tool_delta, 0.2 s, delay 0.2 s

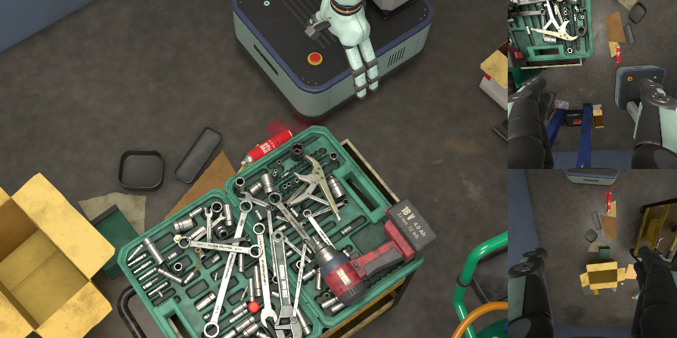R -320 1310 1144, 0 100 0, 57 0 -82, 152, tips 0 -92 177, 15 90 178, -15 90 178. L 130 1324 857, 0 100 0, -57 0 82, 152, tips 0 92 177, 15 -91 178, -15 -91 178. Camera 2329, -3 91 42, 100 3 0

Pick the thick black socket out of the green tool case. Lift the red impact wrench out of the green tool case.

R504523508496502510495t500507500i500493500m500493500 L505484506500503500495t500493500i500508500m500508500
